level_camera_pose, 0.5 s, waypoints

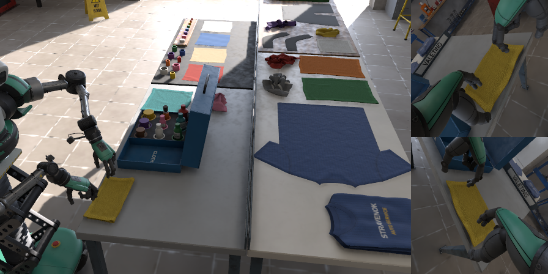R -498 1128 1146, -5 100 -5, 90 7 44, 64, tips 15 7 124, 24 86 125, 7 87 125, -10 40 66, -21 39 59. L -448 1126 1322, -8 100 4, -77 -9 63, 65, tips 15 -7 124, 24 -87 126, 6 -87 125, -10 -40 66, -21 -39 59. Base. Camera 2002, 0 58 81, 100 0 0
R376782537495600495590507544064t500500500i500500500m500500500r500500500l500500500 L388782580492600504423491563065t500500500i500500500m500500500r500500500l500500500 B500500500

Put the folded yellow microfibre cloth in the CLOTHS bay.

R384782546508600495553500585064 L407782568493600499470499595065r500500499
